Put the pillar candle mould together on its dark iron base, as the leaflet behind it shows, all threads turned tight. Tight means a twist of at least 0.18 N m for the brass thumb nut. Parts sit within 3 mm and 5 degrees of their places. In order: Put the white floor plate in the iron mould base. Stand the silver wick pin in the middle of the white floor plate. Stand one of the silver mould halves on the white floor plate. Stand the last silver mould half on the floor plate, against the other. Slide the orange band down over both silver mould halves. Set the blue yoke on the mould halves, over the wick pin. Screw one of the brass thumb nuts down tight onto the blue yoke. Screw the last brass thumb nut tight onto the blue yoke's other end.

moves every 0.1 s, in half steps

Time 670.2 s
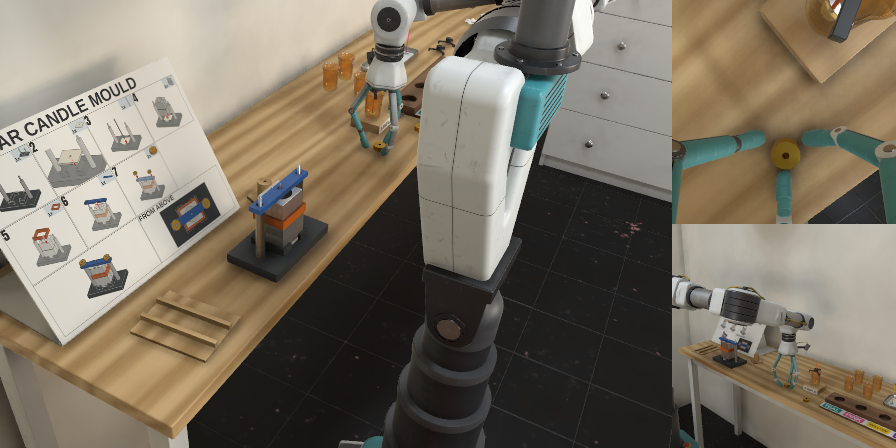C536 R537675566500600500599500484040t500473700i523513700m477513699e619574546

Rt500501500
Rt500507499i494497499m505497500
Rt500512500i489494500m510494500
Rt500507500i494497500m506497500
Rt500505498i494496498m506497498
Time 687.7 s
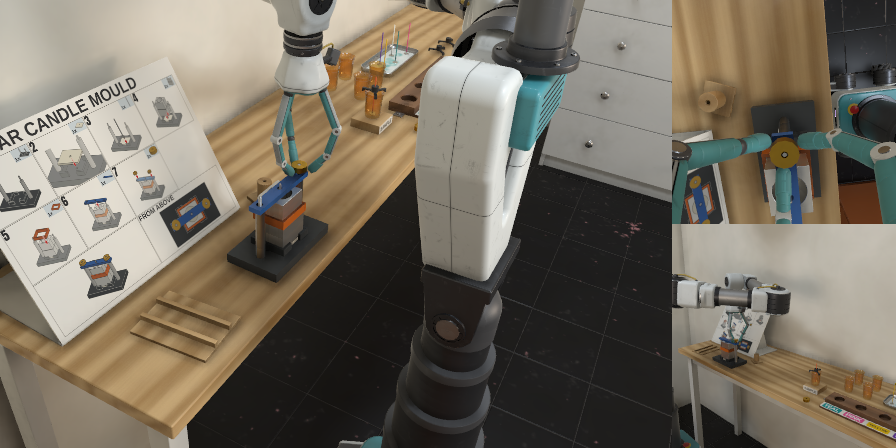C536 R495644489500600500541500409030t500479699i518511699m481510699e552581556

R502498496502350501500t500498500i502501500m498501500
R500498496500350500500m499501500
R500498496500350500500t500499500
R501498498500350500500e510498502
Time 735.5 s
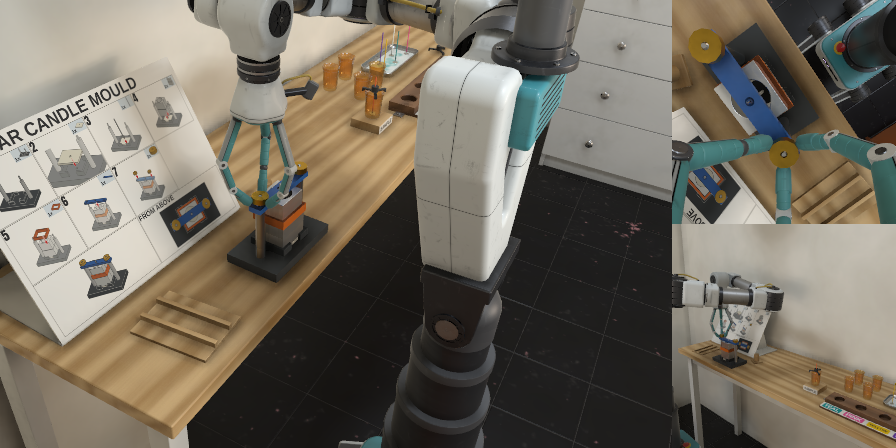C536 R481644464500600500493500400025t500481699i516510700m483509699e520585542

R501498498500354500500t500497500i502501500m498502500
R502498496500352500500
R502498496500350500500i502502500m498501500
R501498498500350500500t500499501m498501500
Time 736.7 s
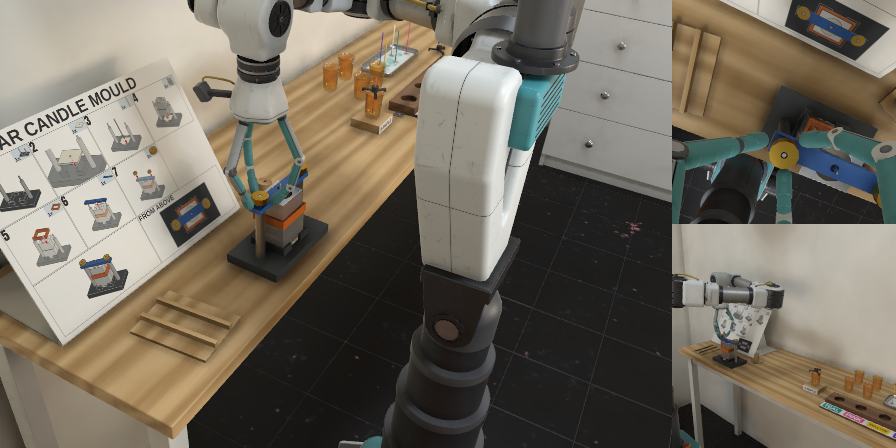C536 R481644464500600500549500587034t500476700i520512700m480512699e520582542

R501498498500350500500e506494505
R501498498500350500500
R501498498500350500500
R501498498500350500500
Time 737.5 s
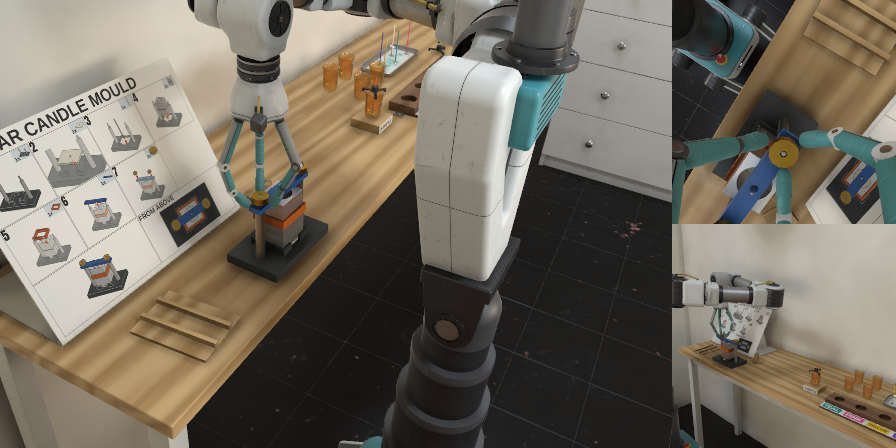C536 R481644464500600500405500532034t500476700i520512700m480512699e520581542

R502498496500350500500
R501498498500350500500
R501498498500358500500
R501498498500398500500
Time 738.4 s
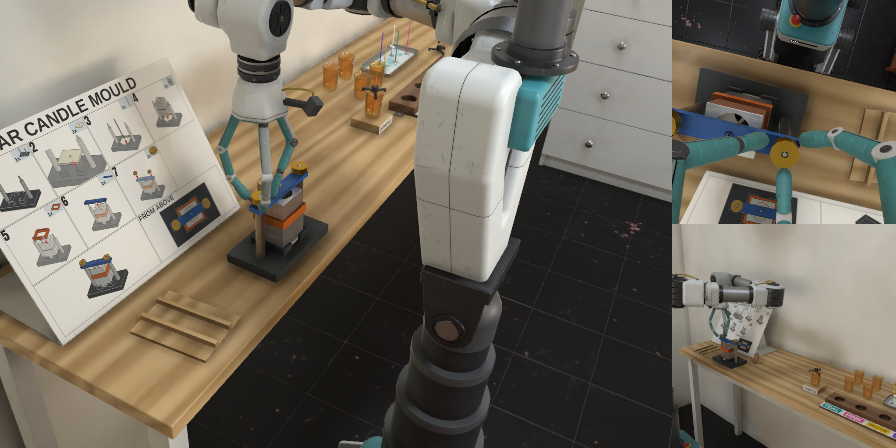C536 R481644464500600500429500430034t500476700i520512700m480512699e520581543

Rt500508500i492496500m507496500
Rt500502499i497499499m502499499
Rt500505498i492496497m507496497
Rt500506498i490494496m509495497
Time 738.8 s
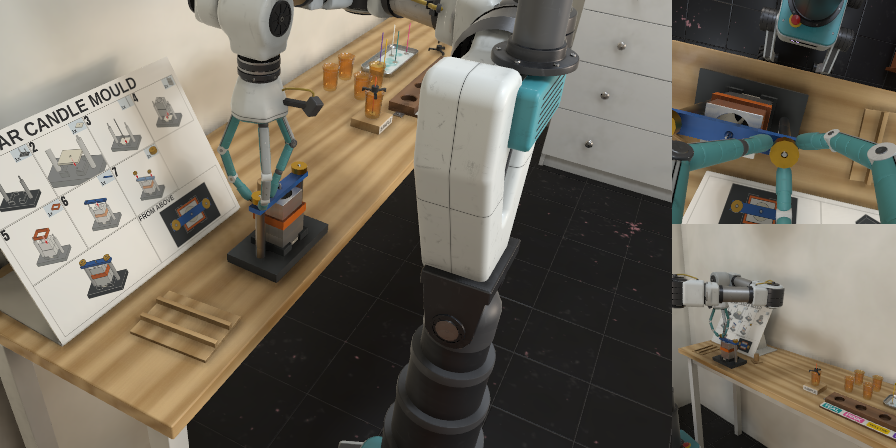C536 R481644464500600500429500430024t500482698i516509699m484509698e520581543

Rt500503499i494497498m505497499
R499498497500506500500t500503500i493496498m505497499
R499498497500544500500t500504499i491495497m507496498
R501498498500590500500t500505499
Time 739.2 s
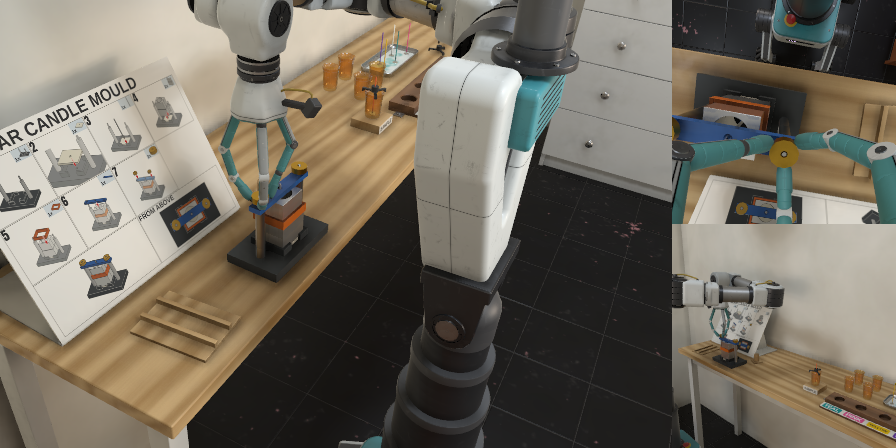C536 R481644464500600500424500434023t500482699i517509699m485509699e520581543

R501498498500624500500i490496497e504498500
R502498496500638500500m506495498
R502498496500640500500
R502500496500642500500i490497497
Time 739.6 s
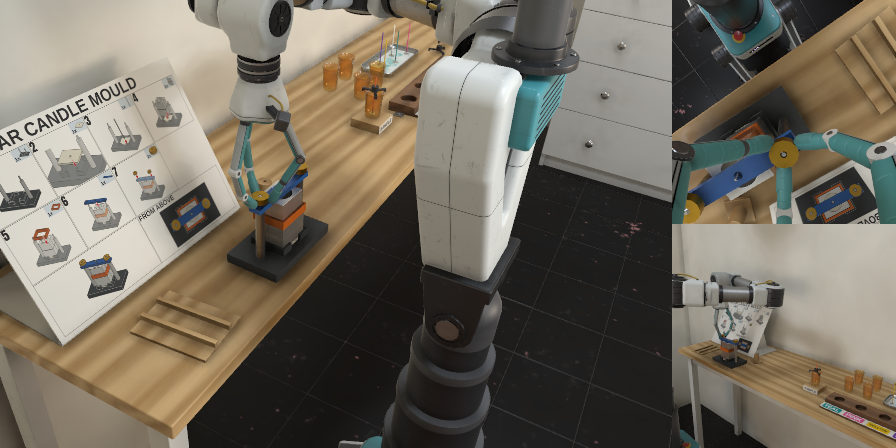C536 R481644464500600500401500514023t500482699i516508699m485509699e520581543

R501498498500642500500
R501498498500642500500
R501498498500642500500
R501498498500642500500e505500502
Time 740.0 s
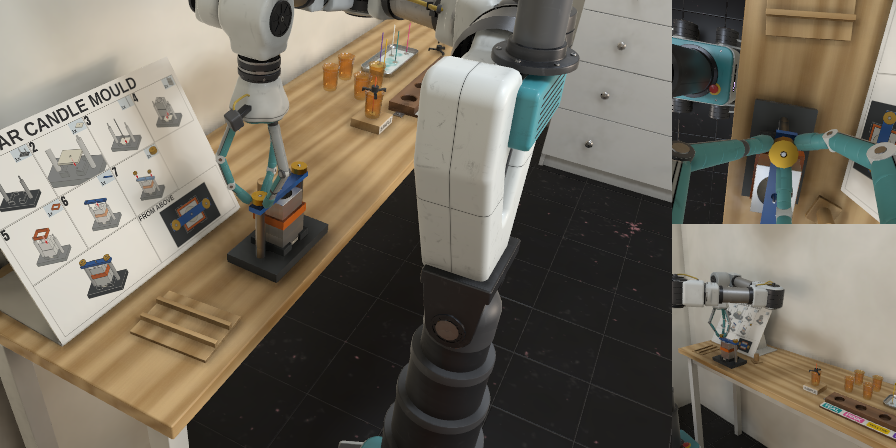C536 R481644464500600499443500582023t500482699i516509699m485509699e520582543

R502498496501642498500
R502498496501642498500
R502500496500642500500
R501498498502642501500
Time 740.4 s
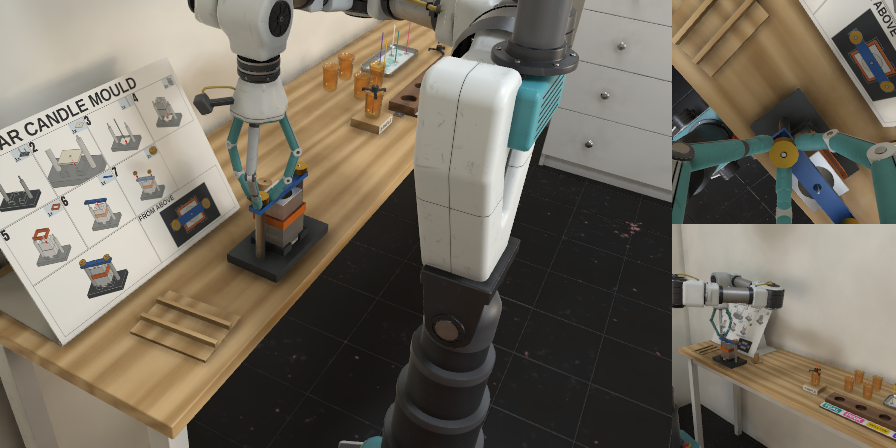C536 R481644464500600499523501597023t500482699i516509699m485509699e520582543

R501498498502642501500
R500498496500642500500e506500505
R500498496500642500500
R501498498500642500500
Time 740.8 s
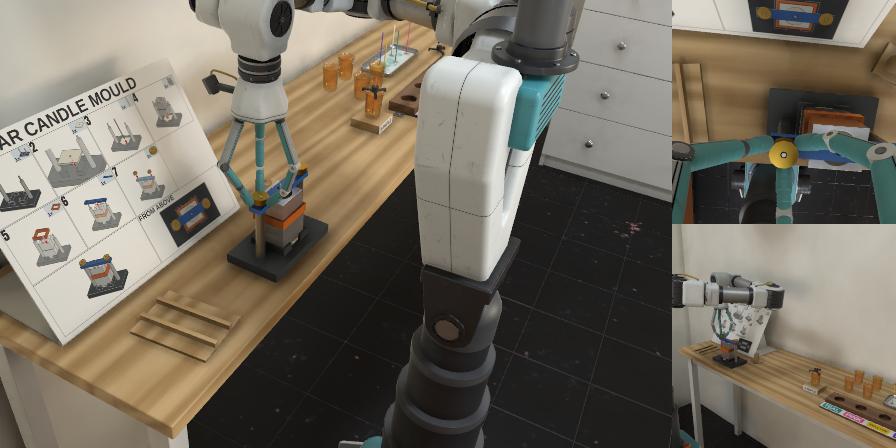C536 R481644464500600500587500549023t500482699i516509699m485509699e520582543

R501500498500642500500
R499498497500642500500
R502498496500642500500
R500498496501642498500
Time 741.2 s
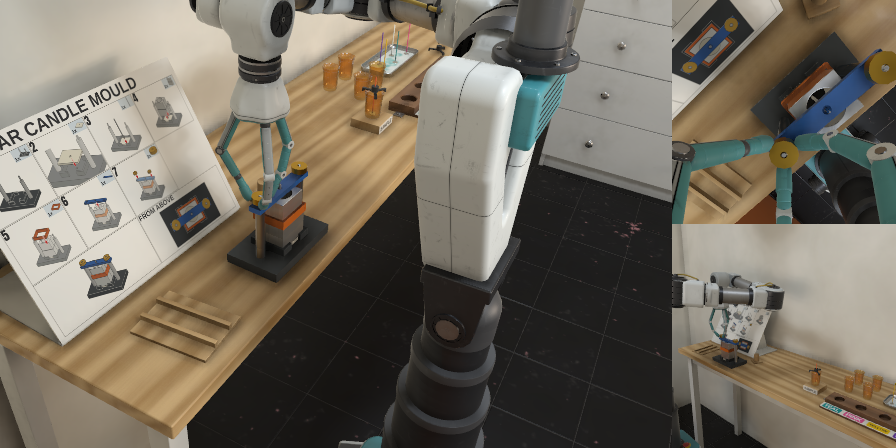C536 R481644464500600499595500469023t500482699i516509699m485509699e520583543

R499498497501642498500e502500501
R499498497501642498500
R501498498502642501500
R501498498502642501500t500505498m507494497
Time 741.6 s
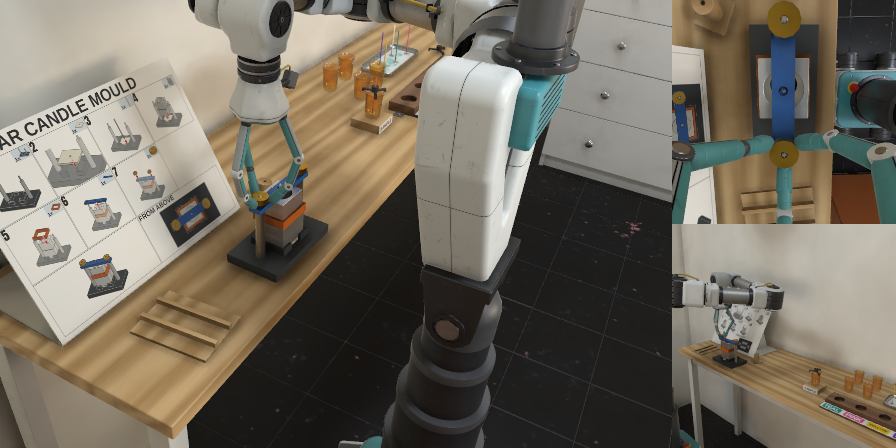C536 R481644464500600500541500409023t500483699i516509699m485509699e520584542

R501498498500642500500
R499498497500634500500
R501498498500596500500
hold
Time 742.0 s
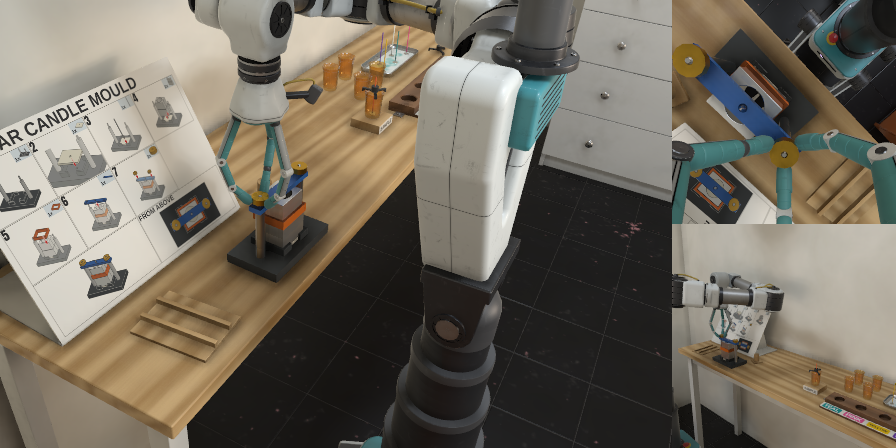C536 R481644464500600500473500404023t500483698i516509699m485509699e520585542

hold
R501498498500504500500
hold
hold
R499498497500488500500t500502500i495498499m504497499
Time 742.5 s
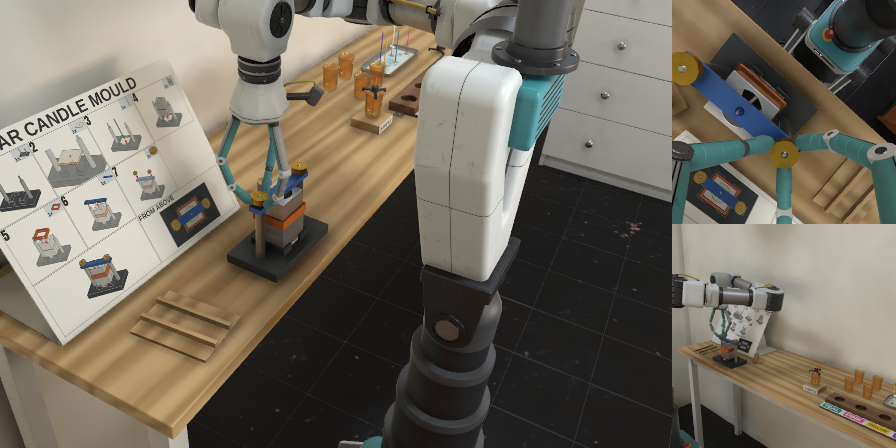C536 R481644464500600500470500405023t500483698i516509699m485509699e520585542

R499498497500470500500t500501500i500500501m500500501
R499498497500430500500t500499500i501500500m499501500
R502498496500392500500t500498500i501500500m499501500
R502498496500366500500i502501499m498501499e505490504
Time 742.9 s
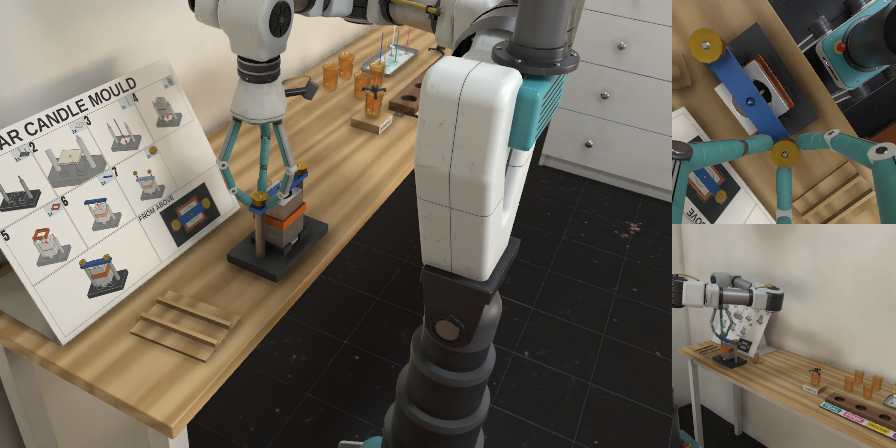C536 R481644464500600500502500400026t500481699i517510700m484510699e520585542

R502498496502354501500t500498500m498501500
R501498498502352501500t500499500
R501498498500350500500t500498500i502501500m498501500
R502498496500350500500t500498500m498501500
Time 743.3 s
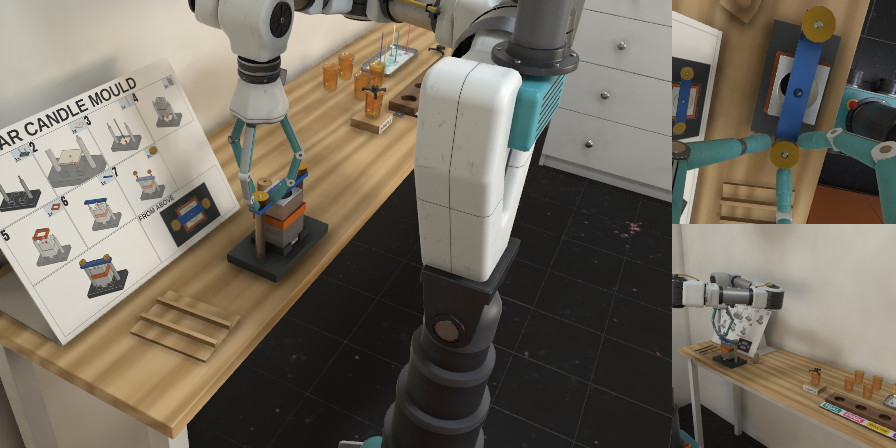C536 R481644464500600500570500428030t500479699i519511699m482510699e520583542

R502498496500350500500
R502498496500350500500t500498501m499501501
R501498498500350500500e505492502
R501498498500350500500
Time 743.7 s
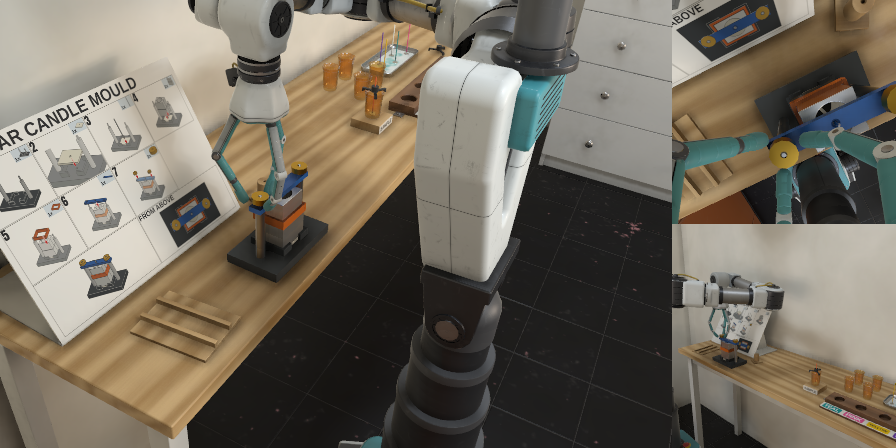C536 R481644464500600500598500518035t500476699i520512699m480512700e520583542

R501498498499350502500
R502498496499350502500
R500498496500350500500
R500498496500350500500
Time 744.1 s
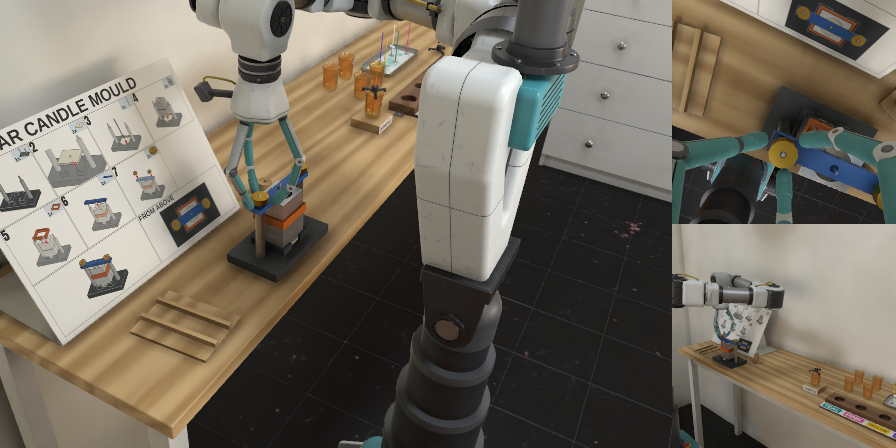C536 R481644464500600500549500587035t500476700i520512699m480512700e520582543

R500498496500350500500
R501500498500350500500e506494505
R501498498500350500500
R501498498500350500500
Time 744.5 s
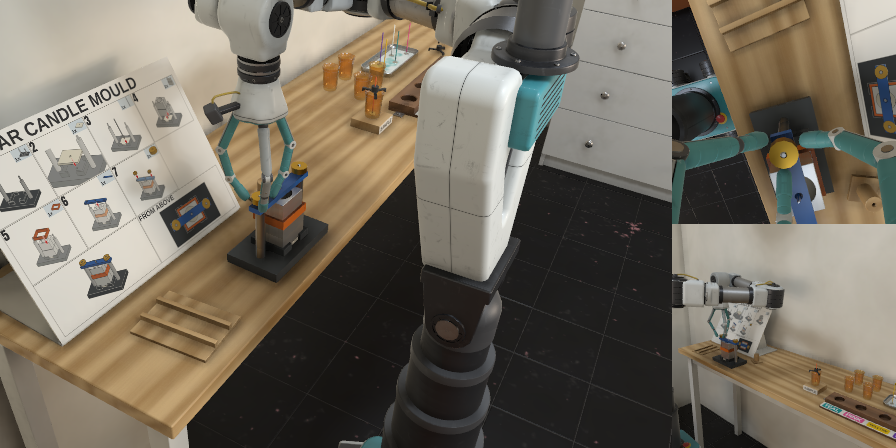C536 R481644464500600500464500593035t500476700i520512699m480512700e520582543

R501498498500350500500
R501498498500350500500
R501498498500350500500
R500498496500350500500
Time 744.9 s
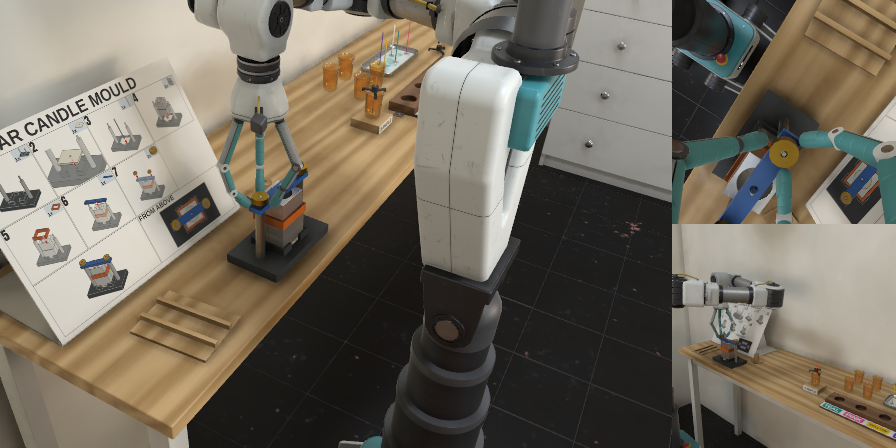C536 R481644464500600500409500542035t500476700i520512699m480512700e520581543

R500498496500350500500e505494504
R502498496500350500500
R501498498500358500500
R501498498500400500500
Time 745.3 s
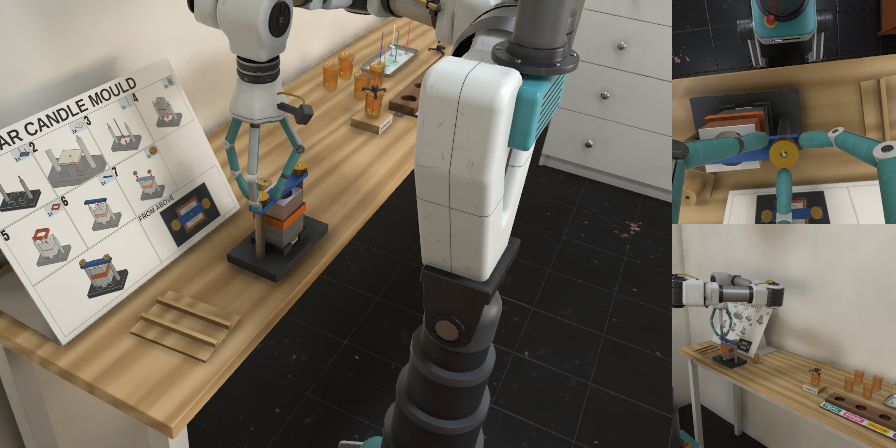C536 R481644464500600500410500457035t500476700i520512699m480512700e520581543

R501498498500446500500
hold
hold
hold
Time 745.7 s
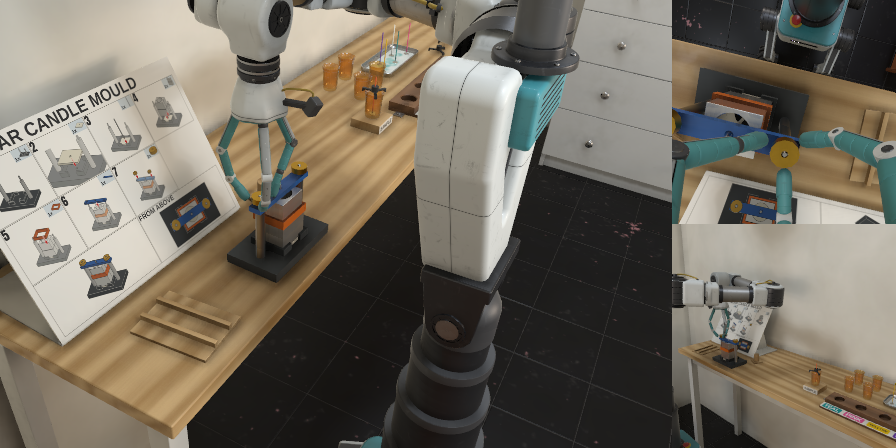C536 R481644464500600500429500430035t500476700i520512699m480512700e520581543

hold
Rt500506500i496498501m505497500
Rt500512500i491495501m510494500
Rt500503499i496498499m504497499
Rt500506498i492495497m509495497
Rt500510496i487492494m514492494
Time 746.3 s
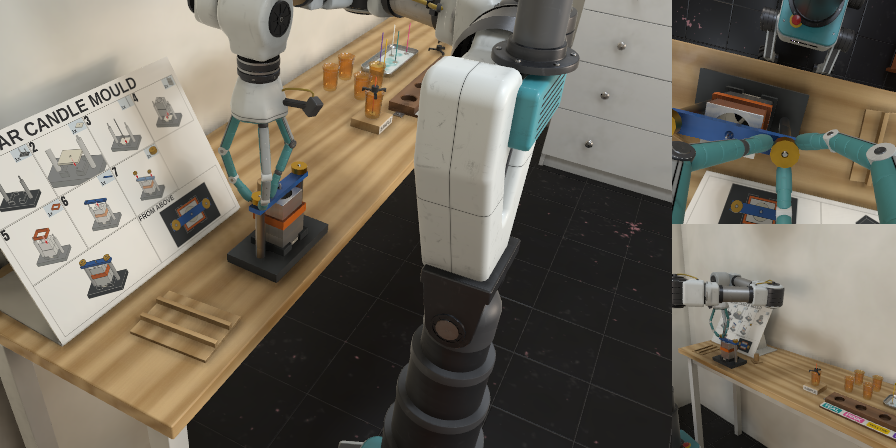C536 R481644464500600500429500430024t500482699i516509699m485509700e520581543

hold
R500498496500524500500
R500498496500568500500m512493495
R500498496500610500500
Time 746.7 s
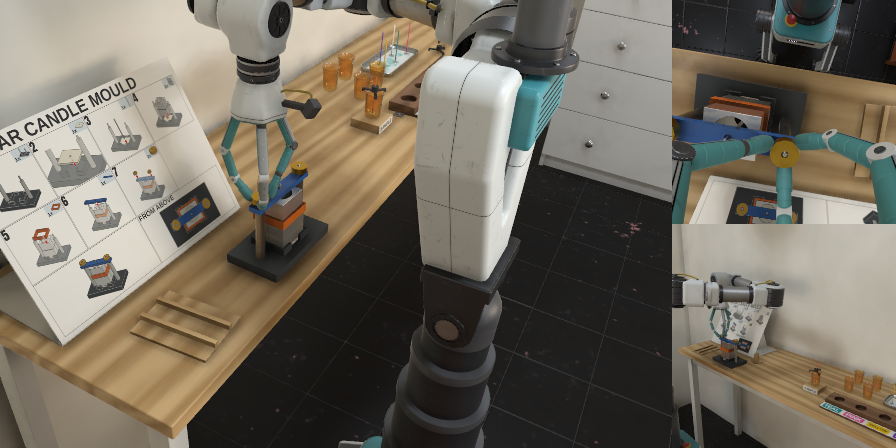C536 R481644464501600500420500440022t500482699i516508699m486509699e520581543

R502498496500632500500t500510497i487495496
R502498496502640501500e506498505
R500498496502642501500
R499498497500642500500
